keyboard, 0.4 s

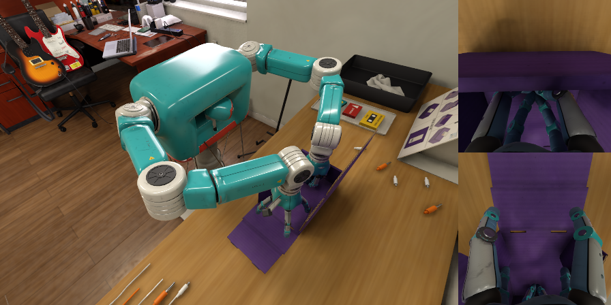R 124 618 326, -1 100 0, 0 0 100, 126, tips 0 -72 124, 72 0 123, 0 76 122, -73 0 123. L 246 656 454, 0 100 -3, 100 0 -1, 2, tips 0 10 123, 14 0 123, 0 -6 123, -8 0 124. Base. Camera 672, -4 73 68, 100 6 0

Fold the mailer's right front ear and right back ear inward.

R> a31 r45 s19 middle 0 -2 1 L> x2 thumb 0 -4 0 index -6 0 0 ring 1 0 0
